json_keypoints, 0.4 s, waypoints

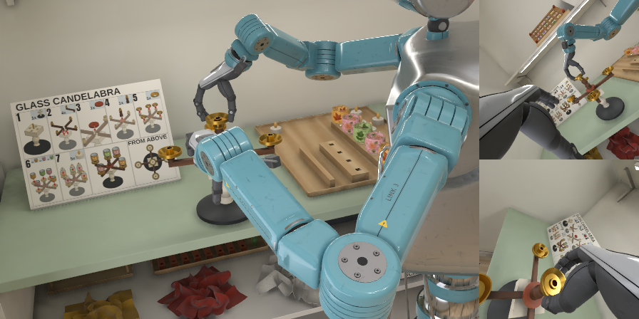R 561 -81 263, -1 2 -100, 100 -8 -1, 54, tips 15 12 124, 23 81 126, 7 81 125. L 461 226 275, 31 -36 -88, -58 66 -48, 96, tips 15 12 123, 21 -106 124, 4 -106 125. Base. Camera 46 1089 763, 33 -83 -44, -94 -33 -8
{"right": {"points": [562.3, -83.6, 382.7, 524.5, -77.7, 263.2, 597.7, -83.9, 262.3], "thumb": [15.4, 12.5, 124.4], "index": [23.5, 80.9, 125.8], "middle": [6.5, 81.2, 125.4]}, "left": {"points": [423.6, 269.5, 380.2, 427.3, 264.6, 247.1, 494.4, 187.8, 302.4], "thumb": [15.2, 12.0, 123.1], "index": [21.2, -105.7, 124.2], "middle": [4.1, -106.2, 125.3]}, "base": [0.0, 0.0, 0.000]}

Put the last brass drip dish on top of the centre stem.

{"right": {"points": [562.4, -83.6, 373.5, 531.9, -78.4, 253.9, 590.5, -83.3, 253.2], "thumb": [15.8, 19.6, 124.0], "index": [23.5, 78.5, 125.7], "middle": [6.7, 77.7, 125.0]}, "left": {"points": [423.4, 269.5, 380.3, 427.2, 264.6, 247.2, 494.3, 187.8, 302.5]}, "base": [0.1, 0.1, 0.000]}
